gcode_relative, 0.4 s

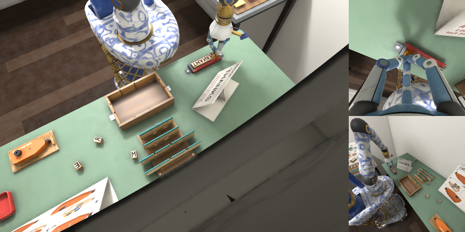R 340 230 55, 0 1 -100, -11 -99 -1, 1, tips 0 -9 147, 7 4 147, -8 5 147. Camera 737 -255 736, -34 21 -91, 59 81 -3

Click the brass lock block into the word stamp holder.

G91 G1 X0.0 Y-0.1 Z-7.1 A0.0 B0.0 C0.0 S0.0
M100 (index) -1.0 -0.9 0.4
M100 (middle) 0.7 -1.3 0.1
